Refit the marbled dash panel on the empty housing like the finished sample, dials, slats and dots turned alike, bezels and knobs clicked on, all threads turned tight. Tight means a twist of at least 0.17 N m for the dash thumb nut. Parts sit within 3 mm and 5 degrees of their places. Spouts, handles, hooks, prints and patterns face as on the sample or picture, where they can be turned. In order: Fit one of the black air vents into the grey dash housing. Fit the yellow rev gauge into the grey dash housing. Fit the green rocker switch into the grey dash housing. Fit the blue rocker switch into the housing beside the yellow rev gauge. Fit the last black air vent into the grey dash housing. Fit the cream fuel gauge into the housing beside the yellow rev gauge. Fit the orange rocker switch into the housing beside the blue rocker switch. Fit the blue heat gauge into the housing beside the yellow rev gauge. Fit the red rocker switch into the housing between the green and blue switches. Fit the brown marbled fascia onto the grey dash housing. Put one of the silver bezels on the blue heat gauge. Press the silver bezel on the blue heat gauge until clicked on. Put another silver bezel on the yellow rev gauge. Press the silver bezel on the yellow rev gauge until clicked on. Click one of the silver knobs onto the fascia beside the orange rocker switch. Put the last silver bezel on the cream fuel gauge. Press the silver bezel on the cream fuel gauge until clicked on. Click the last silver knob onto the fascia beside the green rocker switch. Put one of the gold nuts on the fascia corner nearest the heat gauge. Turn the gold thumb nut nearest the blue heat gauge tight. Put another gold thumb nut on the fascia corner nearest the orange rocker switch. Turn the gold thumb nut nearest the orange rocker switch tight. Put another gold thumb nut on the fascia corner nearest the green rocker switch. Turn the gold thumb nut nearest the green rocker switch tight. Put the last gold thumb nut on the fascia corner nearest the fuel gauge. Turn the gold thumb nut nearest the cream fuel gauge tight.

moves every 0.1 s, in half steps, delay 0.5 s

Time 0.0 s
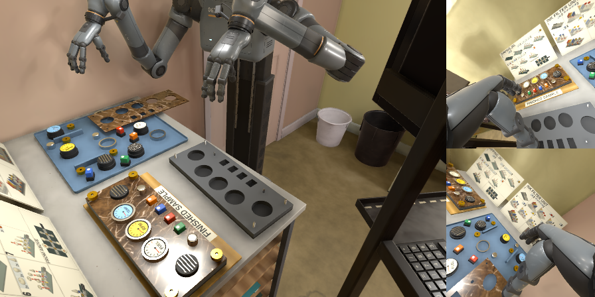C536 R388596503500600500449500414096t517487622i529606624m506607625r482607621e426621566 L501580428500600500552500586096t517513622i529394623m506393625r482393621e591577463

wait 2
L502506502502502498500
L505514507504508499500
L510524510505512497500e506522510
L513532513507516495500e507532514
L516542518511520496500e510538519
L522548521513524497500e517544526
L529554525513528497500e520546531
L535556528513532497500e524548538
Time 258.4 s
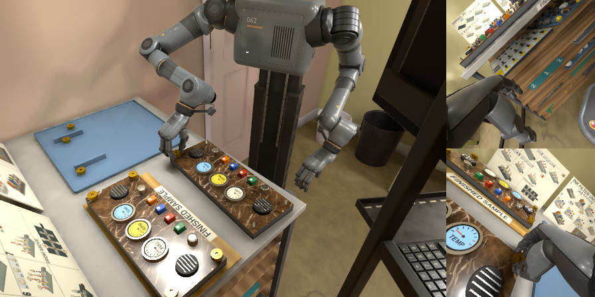C536 R463651448500600500423501437018t516527623i525562624m506561624r486543556e434598541 L584687456499600500583500556079t517502623i528406624m506405625r483404621e635609545

R500500502t503523492i499488496m500489495
R500498500t501508498i500496499m500496499
R500492500t500499500i500501500m500501500
R500486502t500499500i500501500m500501500
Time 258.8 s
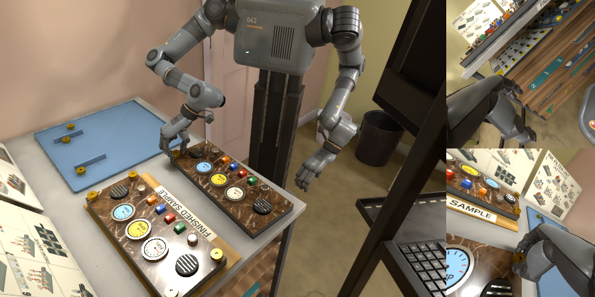C536 R463651448500600500406500467018t516527623i525562624m506561624r486543556e440605534 L584687456499600500583500556079t517502623i528406624m506405625r483404621e635609545

R500478502498490500500t500499500i500502500m500502500
R500476502500474500500t500499500i500502500
R500484500500442500500t500496500i501506500m500507500r500499502e463452539
R500494498500412500500i501507500m500509500r500499505e452432561
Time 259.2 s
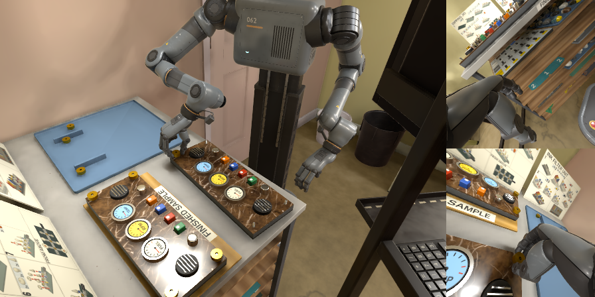C536 R463651448500600501405500468019t516526623i525562625m506561625r486543556e440605534 L584687456499600500583500556079t517502623i528406624m506405625r483404621e635609545

R500500500500396500500t501497500r500497506
R502502500500392500500t501499500r500498506
R504500499500392500500r500499505e469414548
R504498499500394498500r500500504
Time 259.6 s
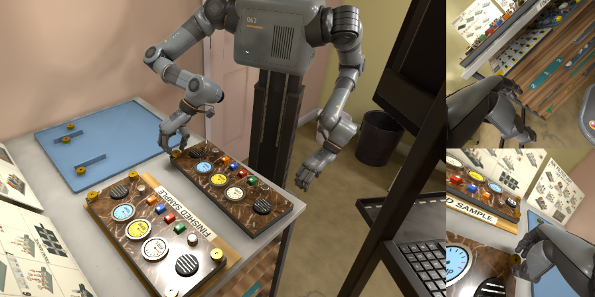C536 R463647448500600501411500455024t516524623i525565625m506564625r486543556e438603535 L584687456499600500583500556079t517502623i528406624m506405625r483404621e635609545

R502498498500400498500
R502500498500406498500
R500500500498416498500e490434469
R498498500498424498500
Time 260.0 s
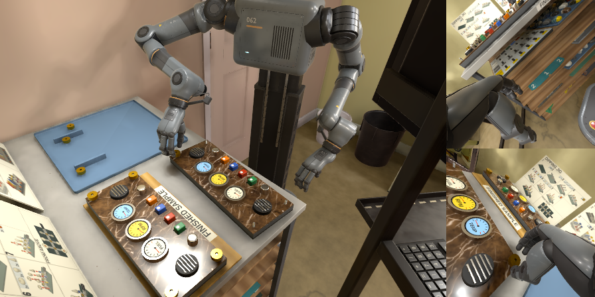C536 R463647448499600501466501406035t517521623i526572625m506572625r487540563e429588548 L584687456499600500583500556079t517502623i528406624m506405625r483404621e635609545

R500498500500428500500
R502500500500424500500
R502498498500418498500
R504498501500410498500
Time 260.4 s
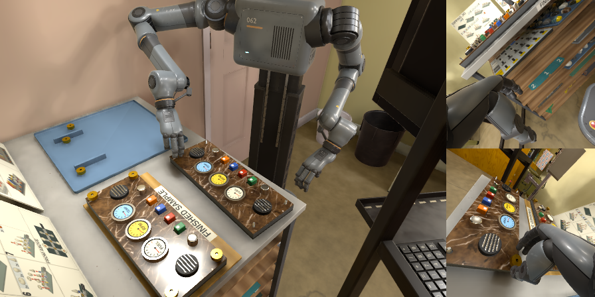C536 R464647448499600501537502407035t517521623i526572625m506572625r487540566e425572550 L584687456500600500583500556079t517502623i528406624m506405625r483404621e635609545

R504498501502402498500
R502500500502396500500
R502500500502394500500e526520411
R502500500502394500500
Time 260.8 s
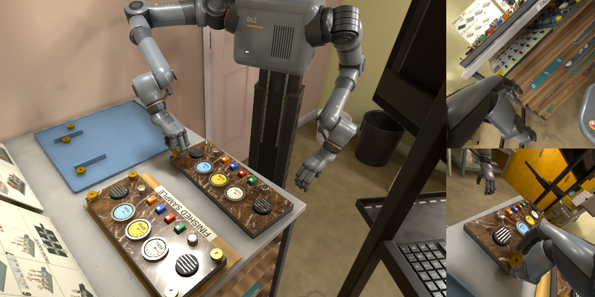C536 R463647448498600500580501440035t517521623i526572625m506572625r487540566e424565542 L584687456499600500583500556079t517502623i528406624m506405625r483404621e635609545

R502500502502394500500
R500500502502392500500e535496426
R498500502502392502500
R498498500500394502500
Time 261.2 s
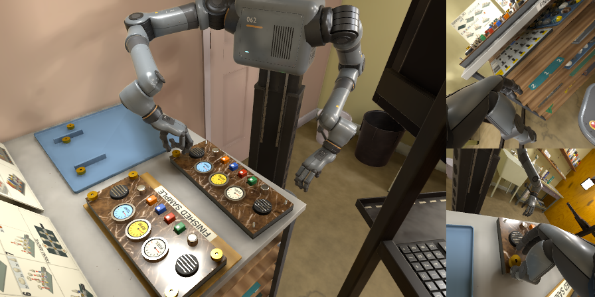C536 R464647448499600499600501509035t517521623i526572625m506572625r487540566e427572528 L584687456500600500583500556079t517502623i528406624m506405625r483404621e635609545

R500500500500394502500e526484455
R500500500500394502500e521462460
R498500500499394504500e515450469
R500500500500400502500
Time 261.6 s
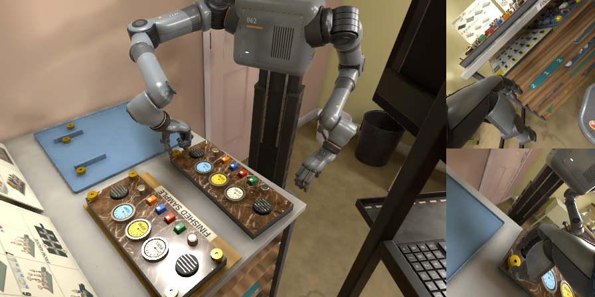C536 R464646449501600499564500577035t517521623i526572625m506572625r487540566e434573511 L584687456500600500583500556079t517502623i528406624m506405625r483404621e635609545

R500498500502420502500e507466487
R498500502502446502500e507460487
R498500500500472500500
R500500500500490500500
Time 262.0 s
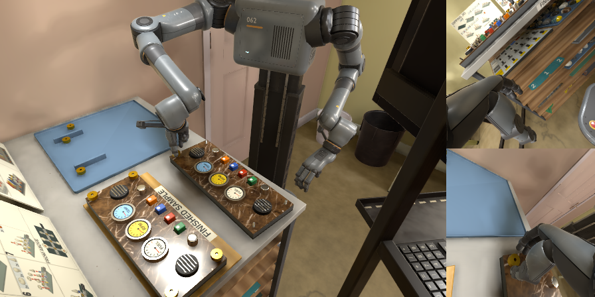C536 R464646449501600499490501600035t517521623i526572625m506572625r487540566e439569501 L584687456500600500583500556079t517502623i528406624m506405625r483404621e635609545

hold
hold
hold
hold
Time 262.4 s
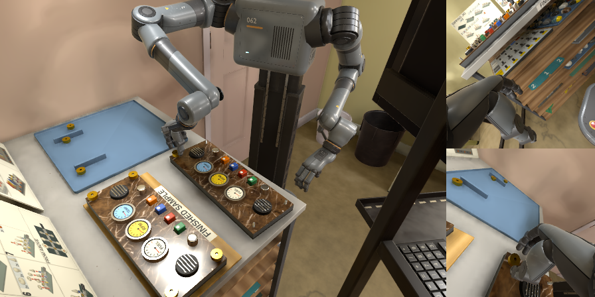C536 R463647449500600500442500581035t517521623i526572625m506572625r487540566e441561498 L584687456499600500583500556079t517502623i528406624m506405625r483404621e635609545

Re493528511
Re490550518
R498502502e489554524
Re493556521
Re496544518
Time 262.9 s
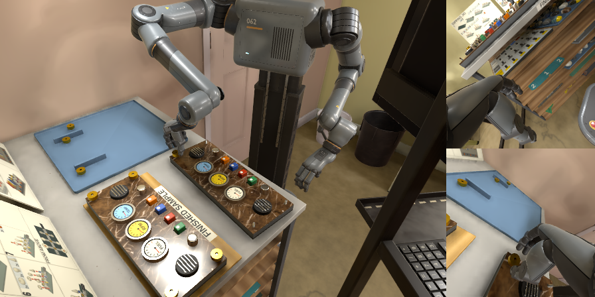C536 R463646449500600500440500580035t517521623i526572625m506572625r487540566e441560498 L584687456499600500583500556079t517502623i528406624m506405625r483404621e635610545

hold
hold
R500500500
hold
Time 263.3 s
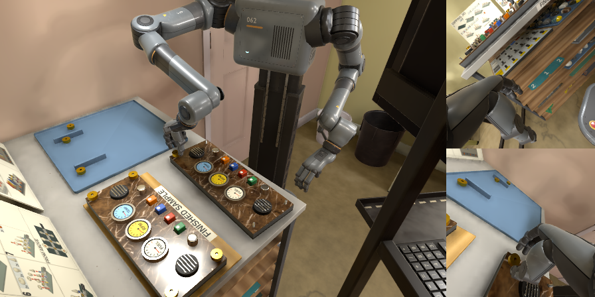C536 R463646449501600500440500580035t517521623i526572625m506572625r487540566e439568501 L584687456499600500583500556079t517502623i528406624m506405625r483404621e635609545

hold
R500500502
R497500503
hold
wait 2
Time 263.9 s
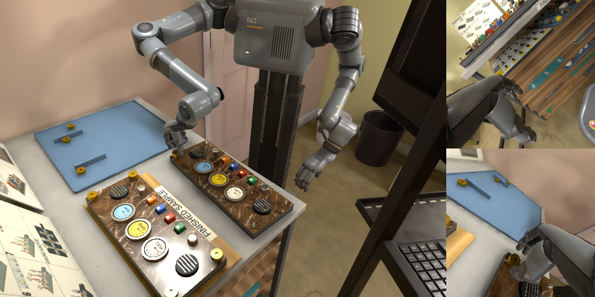C536 R463646449501600500440500580035t517521623i526572625m506572625r487540566e439574503 L584687456499600500583500556079t517502623i528406624m506405625r483404621e635609545

hold
hold
hold
hold
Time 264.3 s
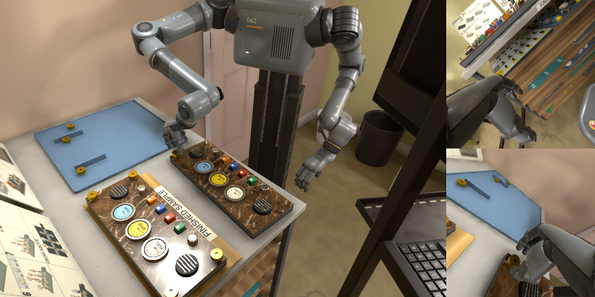C536 R463646449501600500440500580035t517521623i526572625m506572625r487540566e438574503 L584687456499600500583500556079t517502623i528406624m506405625r483404621e635609545

R503514497t500505501i499495500m500494500e504488491
R503526495t500511501m500489500e507482485
R503520497t500510500i499494500m500494500e507484485
R502508498t500501500i499494500m500494500e504484491
Rt501503499i500499500m500498499
Rt501512497i500495499m500494498r500500499
R500502500500508500500t502521494i499492497m500491496r500500497
R500502500500518500500t503525491i499489496m500490495e504488493
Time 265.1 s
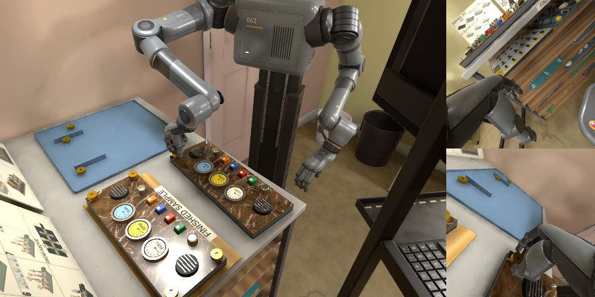C536 R463650448501600500440500580024t516526624i525567625m506565625r487540566e439572501 L584687456500600500583500556079t517502623i528406624m506405625r483404621e635609545

R500502500500538500500t503525491m500490495r500500497e507478487
R498500502500558500500i499488497m500490496r500500497e504484493
R498500502500580500500t504526491i499487496m500489496r500500497
R497500503500598498500m500489495r500500497
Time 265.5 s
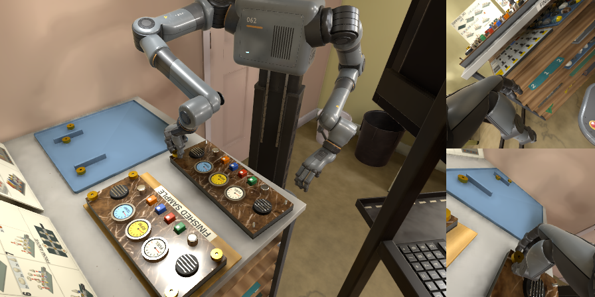C536 R463650448501600500441500580020t516528624i525566625m506562625r487540566e440570500 L584687456500600500583500556079t517502623i528406624m506405625r483404621e635609545

R497500503500606498500t504525491m500489495r500500497e485508521
R497500505500606498500t504524492i499489497m500491496
R497500505500606500500t504523493i499490497r500501498
R497500505500608500500t504522493m500492497
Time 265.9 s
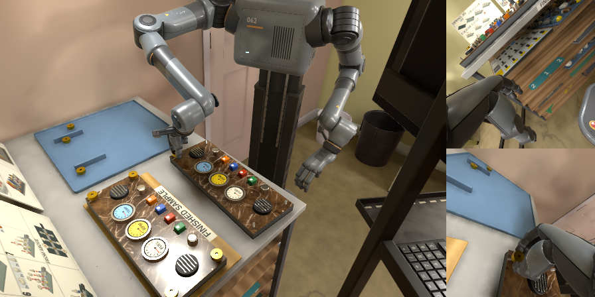C536 R463650448500600499471501596017t515530623i525565625m506562624r487540562e441567498 L584687456499600500583500556079t517502623i528406624m506405625r483404621e635609545

R499500506500608498500t504521493i499491497r500501499
R499500506500606498500m500493497r500501499
R499500506500606498500t504520494r500501499e464482580
R501500504500606500500r500501499
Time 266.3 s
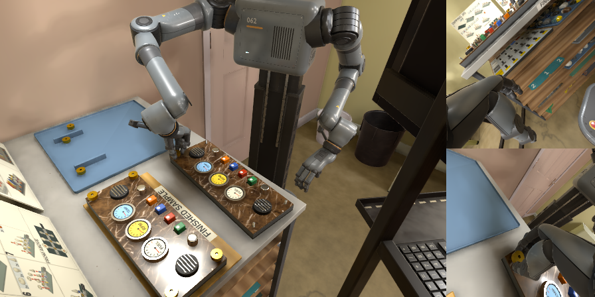C536 R463650448500600499546501589017t515529623i525565624m506561624r487540558e438569502 L584687456499600501583500556079t517502623i528406624m506405625r483404621e635609545

R501500504500606500500t505521493i499490497m500492496
R501500504498604500500e481468576
R503500505498590500500
R503500505498574500500t504523492i499488496m500491496
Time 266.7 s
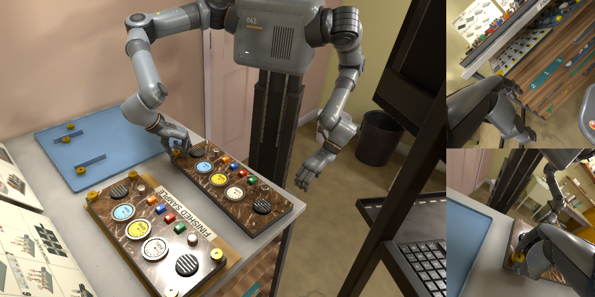C536 R463650448499600500595501530018t515529623i525565624m506562624r487542557e431570516 L584687456499600501583500556079t517502623i528406624m506405625r483404621e635609545

R503500503498566500500t504525491m500490496
R504500501498562500500i499487496e499480524
R506500501498558498500m500490496
R508498502498554498500
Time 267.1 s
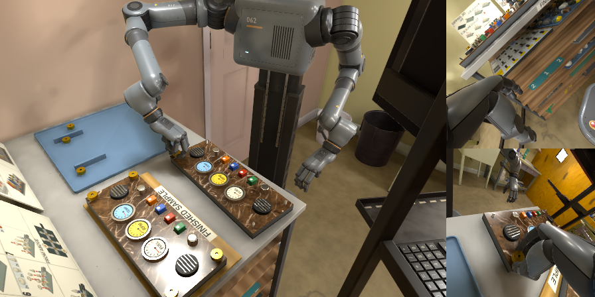C536 R463651448498600501589502455018t516530623i525566624m506562624r486542556e425564532 L584687456500600500583500556079t517502623i528406624m506405625r483404621e635609545

R508498500498556500500
R508500500498568500500
R507498497498580500500
R507498497498592502500t504524492i499488497
